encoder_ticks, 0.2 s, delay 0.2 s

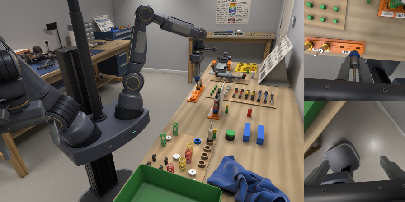R joints -26 -12 -34 100 -26 87 16, 310 -378 255, 0 1 -100, -39 -92 -1, 110. L joints 43 0 -11 96 -12 69 -33, 243 541 175, 0 0 -100, 31 -95 1, 16. Torso joints 504. Base. Camera 854 -449 589, -64 62 -45, 72 69 -7
1748,1916,1656,3190,1752,3033,2229,110,2532,2047,1918,3137,1908,2828,1670,16,504,0,0,2048

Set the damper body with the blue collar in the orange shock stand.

1748,1916,1656,3190,1752,3033,2229,110,2600,2132,1857,3155,1964,2704,1547,0,504,0,0,2048
